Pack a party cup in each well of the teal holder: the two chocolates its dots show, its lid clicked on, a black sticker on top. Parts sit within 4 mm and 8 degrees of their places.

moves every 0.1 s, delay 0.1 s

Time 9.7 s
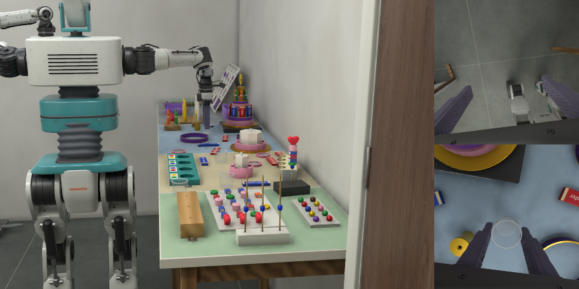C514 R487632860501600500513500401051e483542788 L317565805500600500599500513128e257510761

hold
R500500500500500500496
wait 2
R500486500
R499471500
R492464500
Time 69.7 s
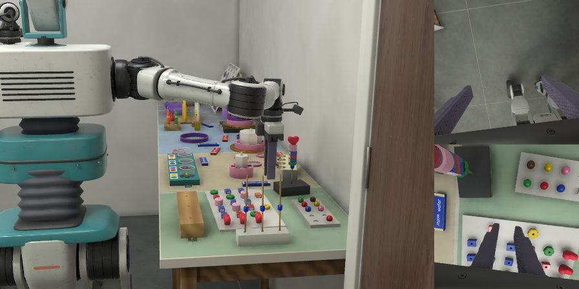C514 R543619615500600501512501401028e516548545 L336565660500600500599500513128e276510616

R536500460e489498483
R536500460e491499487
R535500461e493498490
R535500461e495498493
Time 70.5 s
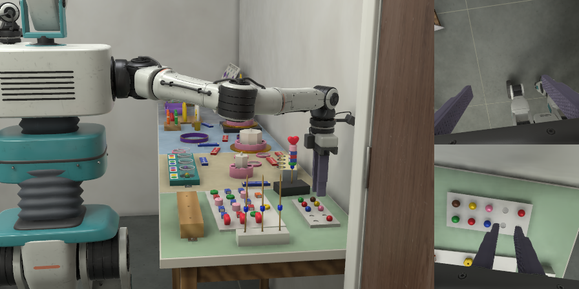C514 R572621582500600501512501401028e511547538 L336564660500600500599500513128e276510616

R512520486
R505513495
R502504499
hold
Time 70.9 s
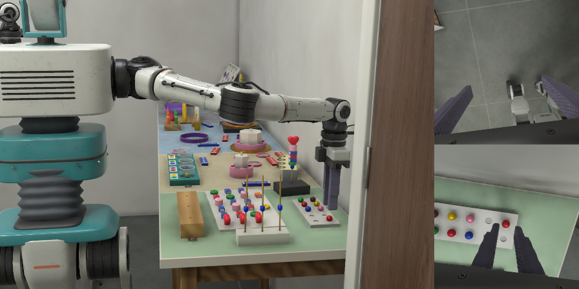C514 R577627577500600500512500401028e512550540 L336565660500600500599500513128e276510616

hold
R501509501
R501518502
R501519502
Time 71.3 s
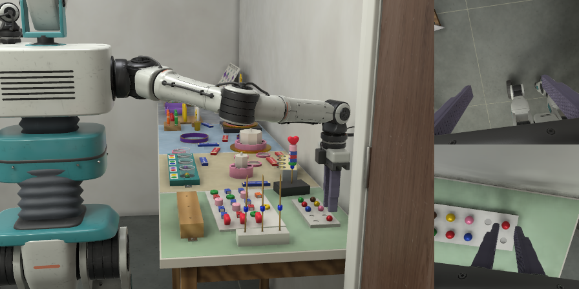C514 R577630577500600500512500401028e512550540 L336565660500600500599500513128e276510616

R500514501
R500510500
R500508500
hold
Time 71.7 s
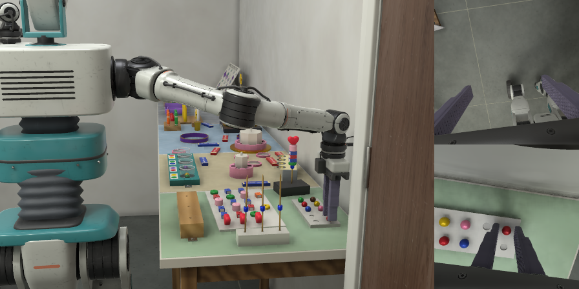C514 R577636577500600500512500401028e513552542 L336565660500600500599500513128e276510616

hold
R500500500500500500486
hold
hold
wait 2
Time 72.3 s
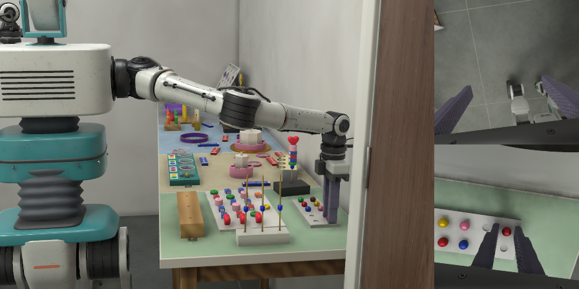C514 R577636577500600500512500401028e513553542 L336565660500600500599500513128e276510616

hold
hold
hold
R500491500e499500498
R499481501
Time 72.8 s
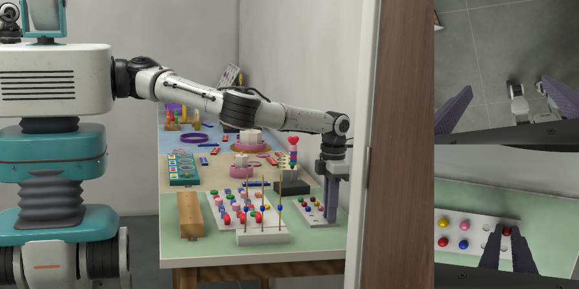C514 R577636577500600500512500401017e513553542 L336565660500600500599500513128e276510616

R496472503
R492466508
R483469519e496488493
R473476530e497493495
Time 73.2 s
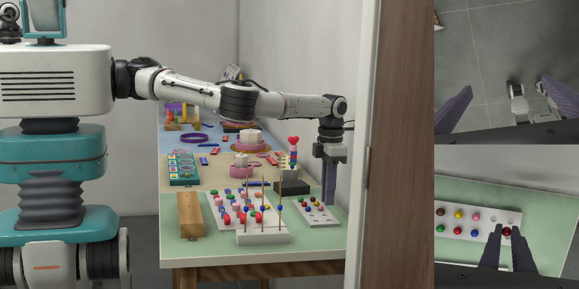C514 R575623580501600500512500401017e512548539 L336565660500600500599500513128e276510616

R467486536e499496498
R464494538e501498501
R464499539e503500504
R463500540e505502507
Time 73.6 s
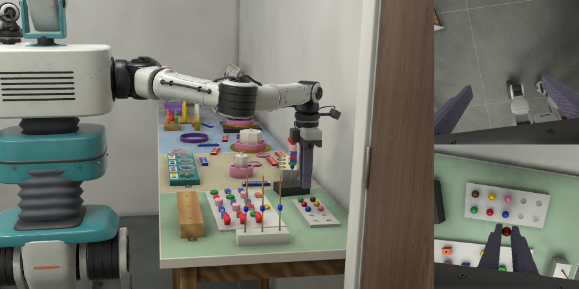C514 R560618596501600499512499401017e511546538 L336565660500600500599500513128e276510616

R463500540e508501511
R464500540e510502515
R464501540e512502519
R464500539e513500522
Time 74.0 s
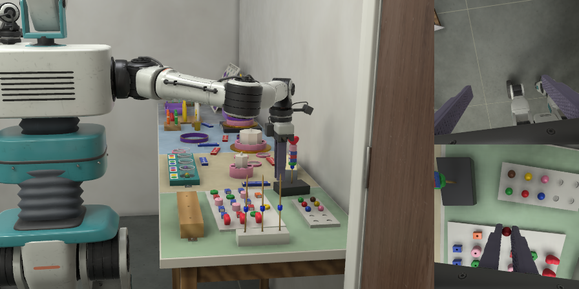C514 R544618613501600500512499401017e515547543 L336564660500600500599500513128e276510616

R464500539e513502523
R463500539
R464500539
R464500539
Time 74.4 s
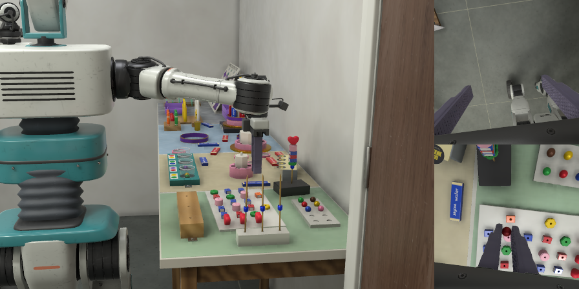C514 R528618630501600500512499401017e521547554 L336565660500600500599500513128e276510616

R464500539e512500539
R463500540
R464500540
R464501539
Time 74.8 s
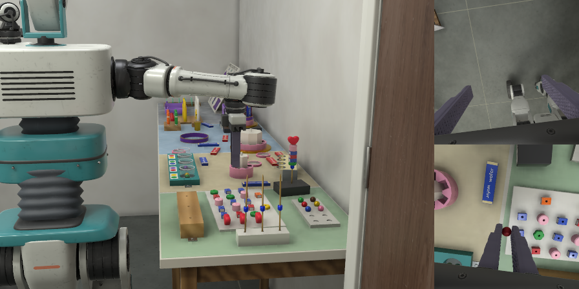C514 R512618647501600500512499401017e526545572 L336565660500600500599500513128e276510616

R464500539
R464500539
R464499539
R464499539
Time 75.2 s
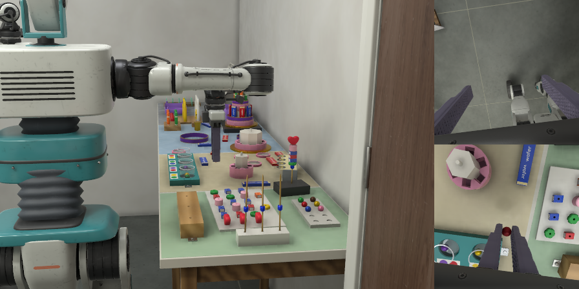C514 R497618664501600499512499401017e527542594 L336565660500600500599500513128e276510616

R464500540
R464502539
R464507538e478494547
R468512535e477496543
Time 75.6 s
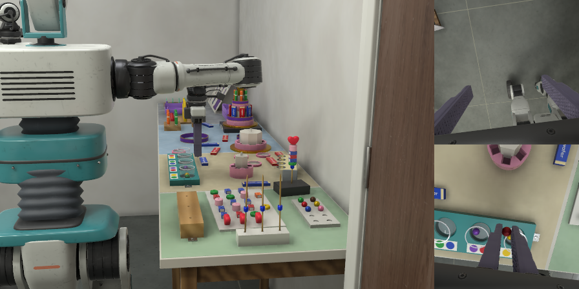C514 R481619681500600499512499401017e521539617 L336565660500600500599500513128e276510616

R478516525e482501530
R488519513e490504515
R496513505
hold
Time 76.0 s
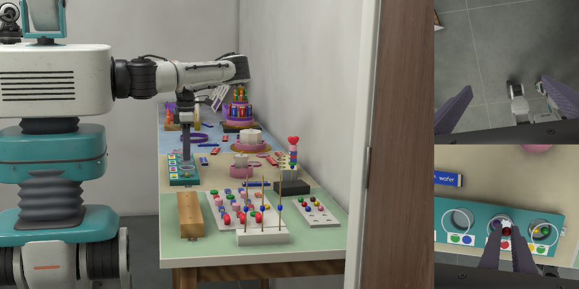C514 R472626691500600499512499401017e513539631 L336565660500600500599500513128e276510616

hold
hold
R500500500
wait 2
R499500499500500500511
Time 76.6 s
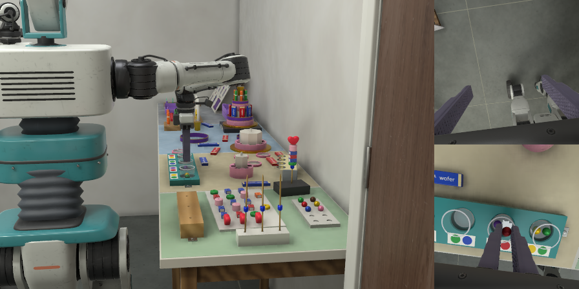C514 R472626691500600500512500401017e513539631 L336565660500600500599500513128e276510616

hold
hold
hold
hold
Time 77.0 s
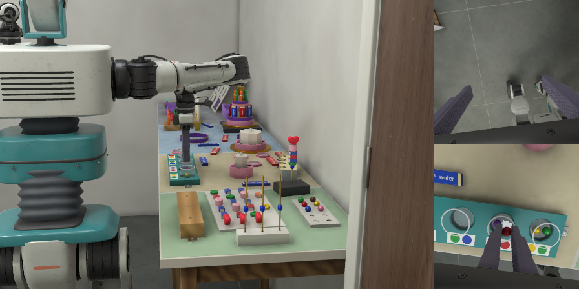C514 R472626691500600500512500401022e513539631 L336565660500600500599500513128e276510616

hold
hold
hold
hold
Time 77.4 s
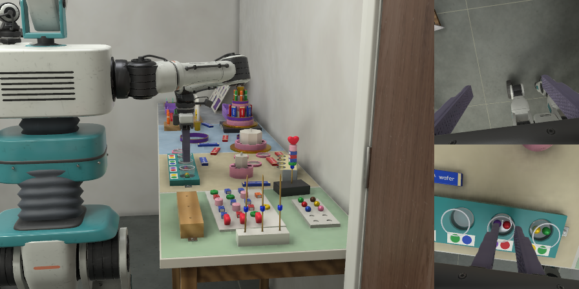C514 R472626691500600500512500401028e513539631 L336565660500600500599500513128e276510616

R500496500
R501492499
R506488494
R514486488
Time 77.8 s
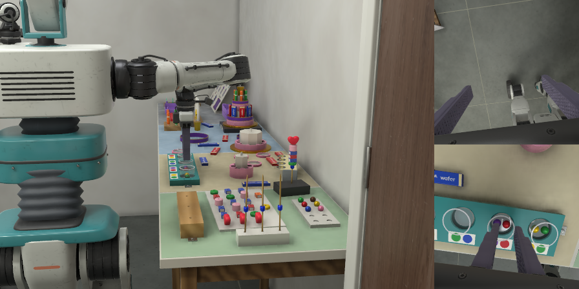C514 R473623690500600500512500401028e514538629 L336565660500600500599500513128e276510616

R526488478
R535493470
R539497467
R540499467
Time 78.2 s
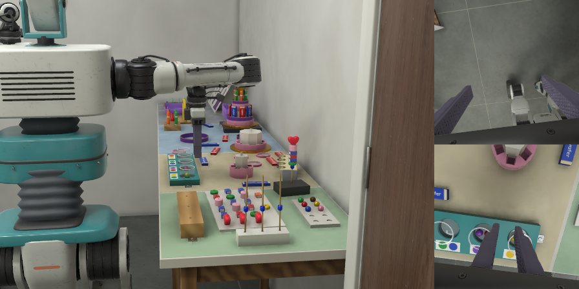C514 R487619678500600500512500401028e523539613 L336565660500600500599500513128e276510616

R540501467
R540501466
R540500466
R539500467
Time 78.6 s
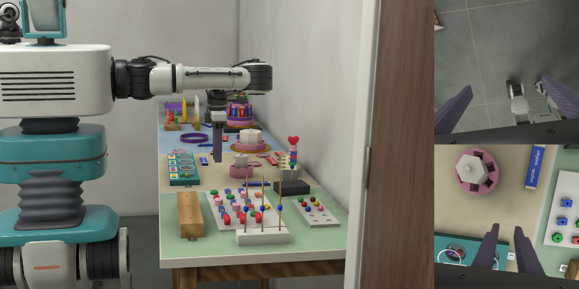C514 R502620665500600500512500401028e527541597 L336565660500600500599500513128e276510616

R539500467e500508458
R539500466e498509459
R539501467e496507462
R540501466e494506464
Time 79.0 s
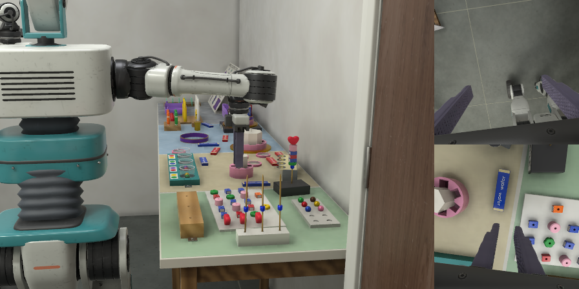C514 R519620651500600500512500401028e527544578 L336565660500600500599500513128e276510616

R540500467
R539500467
R540500467
R540500467e492503477
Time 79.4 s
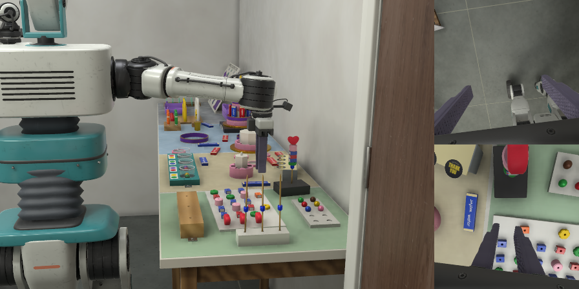C514 R537620636500600500512500401028e524546563 L336565660500600500599500513128e276510616

R539501467
R539502467
R538506468
R535512471e496504492
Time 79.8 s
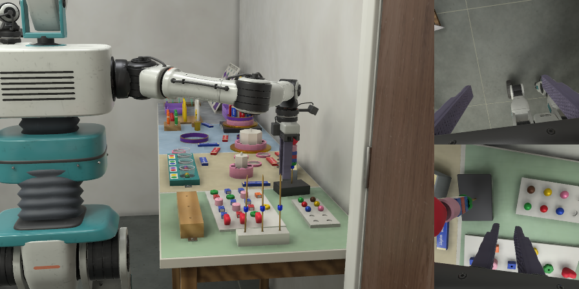C514 R554620622500600500512500401028e521546555 L336565660500600500599500513128e276510616

R525517479
R514519489
R506512496
R501504499
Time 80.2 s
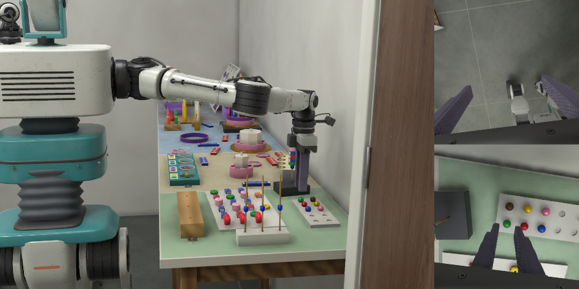C514 R563627614500600500512500401028e520548553 L336565660500600500599500513128e276510616

hold
hold
R501508500
R501515501
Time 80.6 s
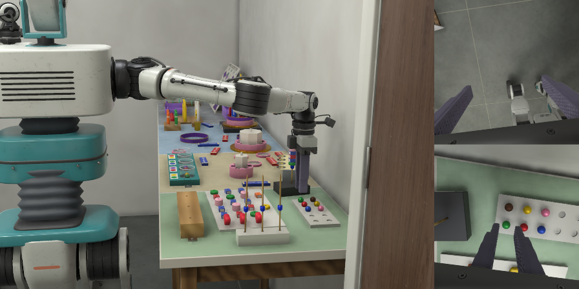C514 R563628614500600500512500401028e520548553 L336565660500600500599500513128e276510616

R500516501
R500514500
R500511500e499506500
R500508500
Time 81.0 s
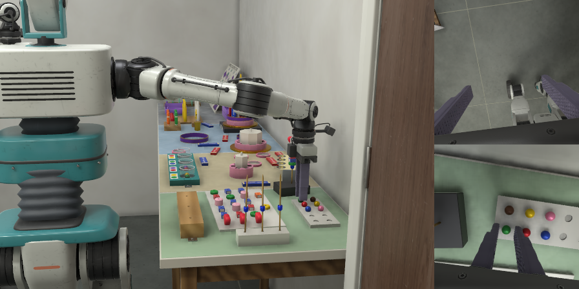C514 R563635614500600500512500401028e521550555 L336565660500600500599500513128e276510616

R500504500
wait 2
R500500500500500500486
R500500500
hold
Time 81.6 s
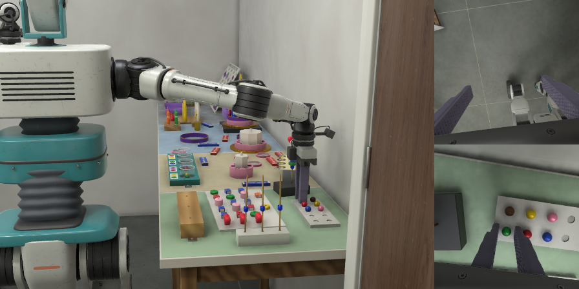C514 R563636614500600500512500401028e521550555 L336565660500600500599500513128e276510616

hold
hold
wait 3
R500491500
R499481501
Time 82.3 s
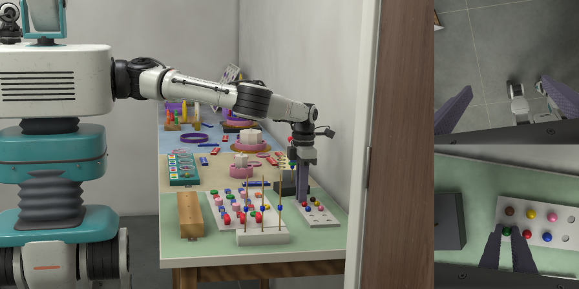C514 R563636614500600500512500401017e521550555 L336565660500600500599500513128e276510616

R497473503
R493468508e499495497
R483469518
R474475529
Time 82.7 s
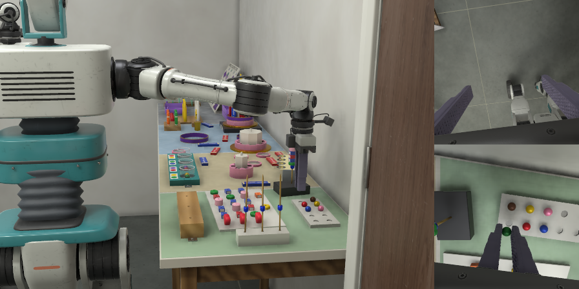C514 R562625616500600500512500401017e520548554 L336565660500600500599500513128e276510616

R468485535
R465494538e507499518
R465499539e508503524
R465500539
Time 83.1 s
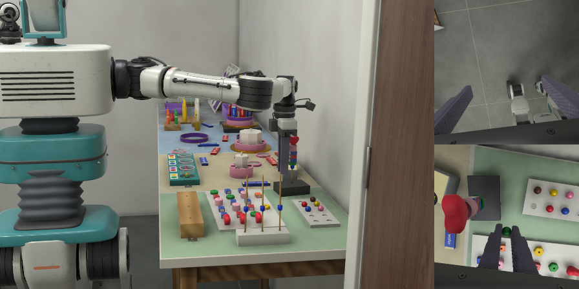C514 R549618630501600500512500401017e523546559 L336565660500600500599500513128e276510616

R464500538
R464500538
R465500539
R465500539
